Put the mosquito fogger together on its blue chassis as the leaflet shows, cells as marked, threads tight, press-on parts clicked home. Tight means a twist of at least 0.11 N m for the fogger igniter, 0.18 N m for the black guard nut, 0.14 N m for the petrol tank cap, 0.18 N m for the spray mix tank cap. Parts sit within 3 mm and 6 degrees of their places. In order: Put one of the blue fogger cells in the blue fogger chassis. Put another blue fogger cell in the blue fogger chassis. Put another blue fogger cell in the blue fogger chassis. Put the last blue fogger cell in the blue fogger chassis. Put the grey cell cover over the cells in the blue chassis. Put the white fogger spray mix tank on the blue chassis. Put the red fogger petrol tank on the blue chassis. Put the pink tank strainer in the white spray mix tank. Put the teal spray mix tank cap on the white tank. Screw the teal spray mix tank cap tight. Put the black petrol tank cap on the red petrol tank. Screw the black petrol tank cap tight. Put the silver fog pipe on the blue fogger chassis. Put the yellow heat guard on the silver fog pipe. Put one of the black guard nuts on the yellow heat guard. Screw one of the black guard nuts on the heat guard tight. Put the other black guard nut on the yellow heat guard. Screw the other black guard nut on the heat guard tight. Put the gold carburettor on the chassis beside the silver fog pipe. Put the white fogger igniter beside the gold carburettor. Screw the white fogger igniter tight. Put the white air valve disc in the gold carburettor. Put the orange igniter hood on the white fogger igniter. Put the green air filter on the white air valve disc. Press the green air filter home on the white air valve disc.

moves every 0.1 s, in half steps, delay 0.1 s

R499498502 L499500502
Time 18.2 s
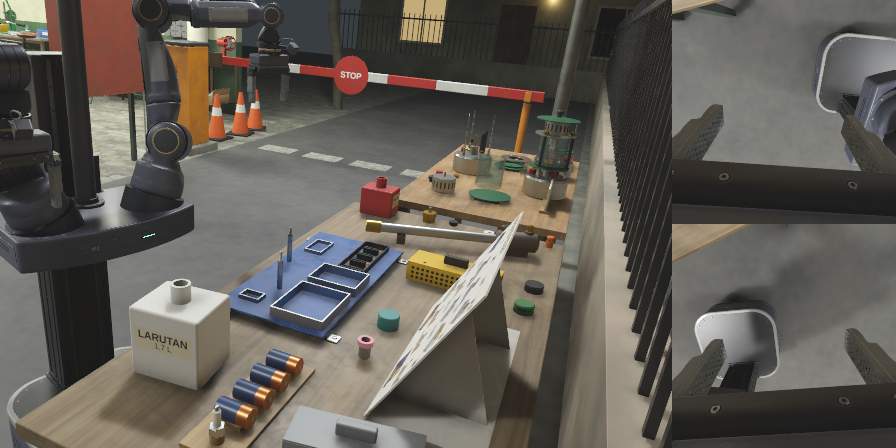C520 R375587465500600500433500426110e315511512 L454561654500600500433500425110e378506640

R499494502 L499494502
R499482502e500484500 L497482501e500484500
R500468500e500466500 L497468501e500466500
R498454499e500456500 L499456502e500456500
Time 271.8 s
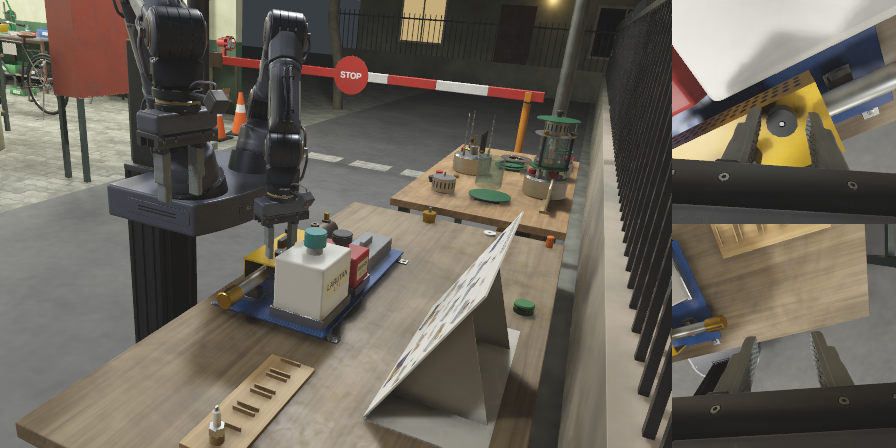C520 R447569448500600500444500417048e412488515 L479625527500600501423501436041e470511582

L498500504500386500500
L499500502498384499500
L499498502498384499500
L499498502500384500500
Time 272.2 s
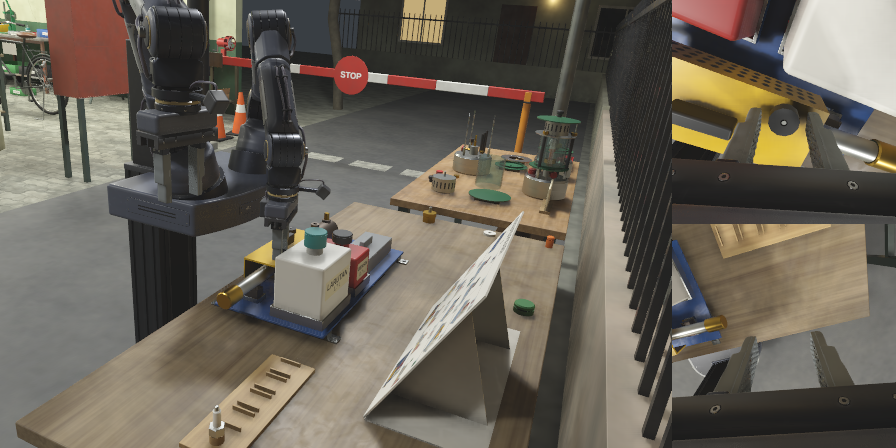C520 R447569448500600500444500417048e412488515 L479625527500600500496500400041e461511580

L501500503500386500500
L501498503500384500500
L498498504500386500500
L498498504501384498500
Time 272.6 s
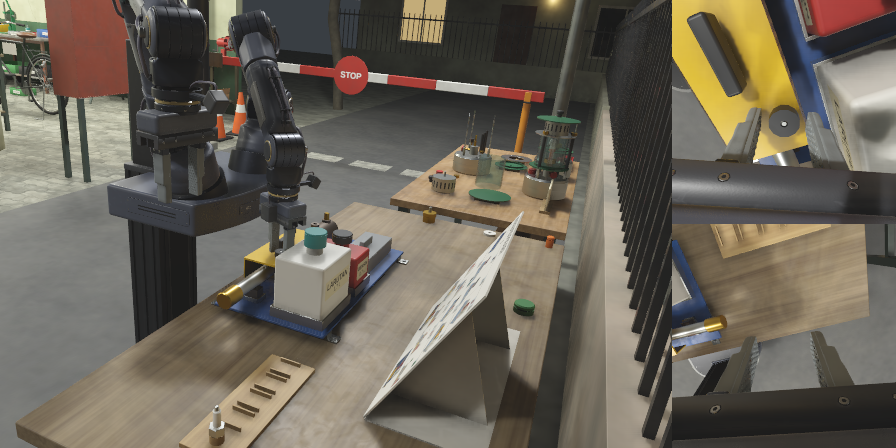C520 R447569448500600500444500417048e412488515 L479625527500600500565500424041e452513578

L498500504501382498500
L499500502498384499500
L499498502498392499491e457526491
L501498503500430500500
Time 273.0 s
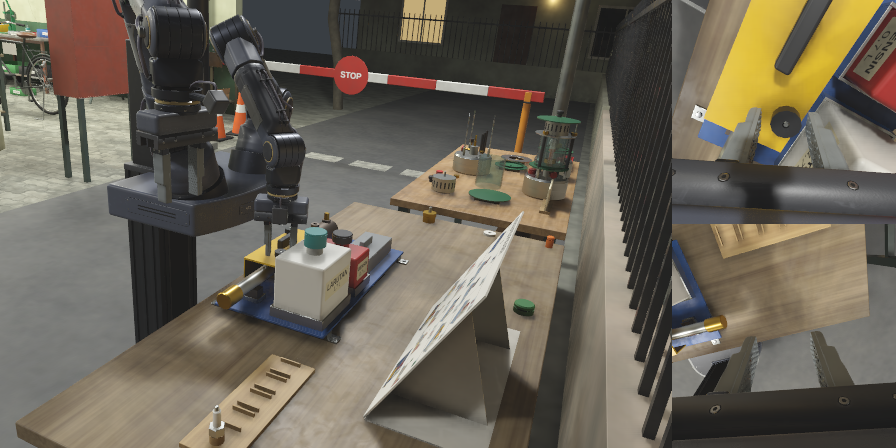C520 R447569448500600500444500417048e412488515 L478625527500600500600500510041e443517577

hold
hold
L499498502500500500491
hold
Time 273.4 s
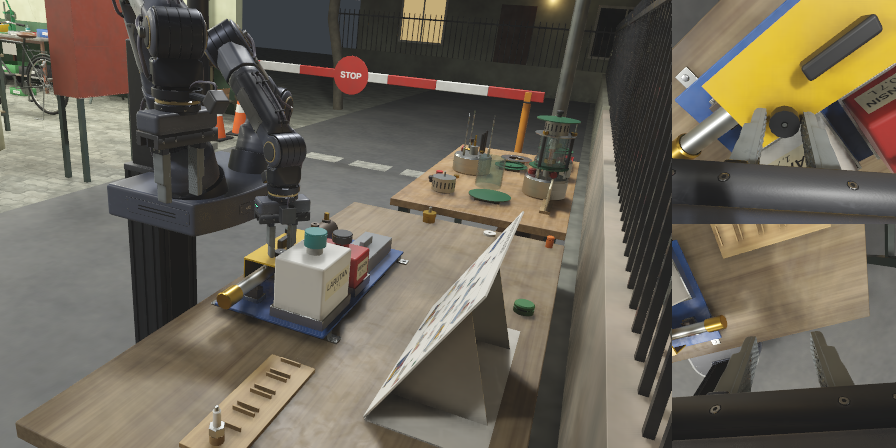C520 R447569448500600500444500417048e412488515 L479625527500600500592500540032e439520576

L496498503500502500491
hold
L496498503500508500500
L496498503500546500500
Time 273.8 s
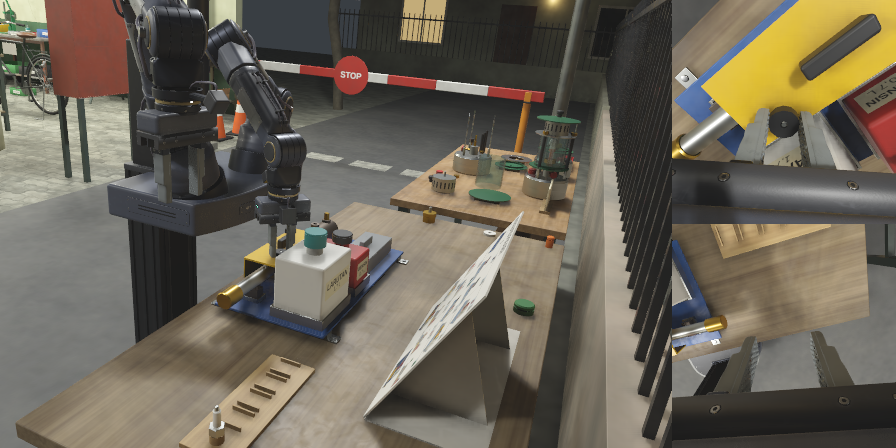C520 R447569448500600500444500417048e412488515 L479625527500600500592500539027e439520576

L496498503500590500500
L496498503500612500500
L496498503500614500500
L496498503500616500500
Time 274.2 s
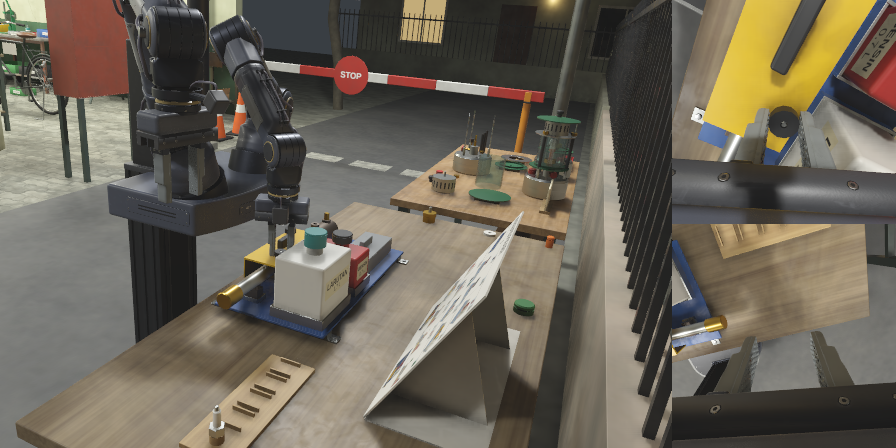C520 R447569448500600500444500417048e412488515 L479625527500600501600500497027e444517577

L496498503499618502500
L496498503499616502500
L496498503499618502500
L496498503501618503500
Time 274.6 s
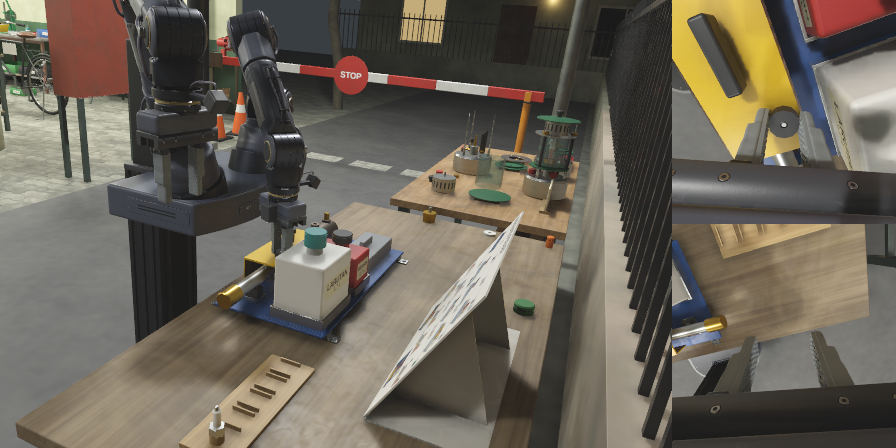C520 R447569448500600500444500417048e412488515 L479625527501600500557500418027e453513579

L496498503501618503500
L496498503502616501500
L496498503502614501500
L496498503502616501500
